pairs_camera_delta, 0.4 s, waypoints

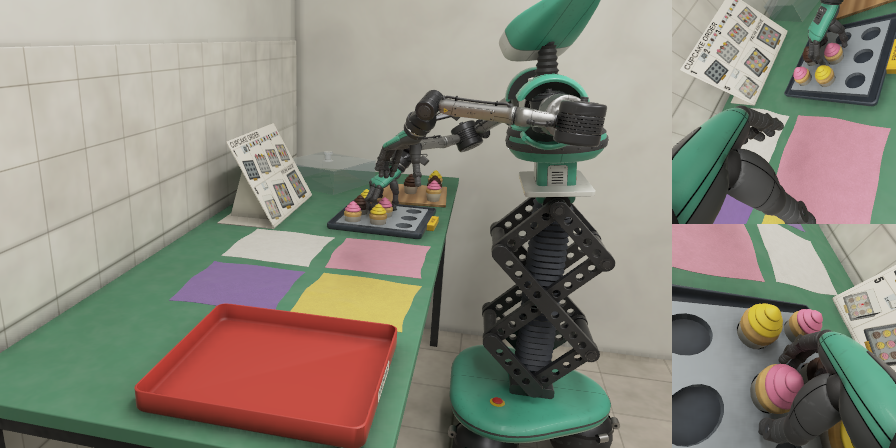R 155 -50 1960, -2 95 30, -86 14 -49, 67, tips 15 5 124, 23 87 125, 7 87 125, -10 41 64, -22 40 57. L 174 -120 1548, -1 96 30, 52 26 -81, 96, tips 15 12 123, 21 -106 124, 4 -106 125, -13 -107 122, -28 -104 102. Base. Camera 585, 2 -95 -30

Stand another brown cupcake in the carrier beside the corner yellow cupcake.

R: position x=+0 y=-3 z=-1 grip=+5 thumb thumb_x=+0 thumb_y=-1 thumb_z=+0 index index_x=+0 index_y=+3 index_z=+0 middle middle_x=-1 middle_y=+3 middle_z=+1 ring ring_x=+0 ring_y=-1 ring_z=+2 little little_x=+0 little_y=+0 little_z=+1 | L: position x=+0 y=+0 z=+0 | base forward=+0 left=+0 turn_left=+0.0
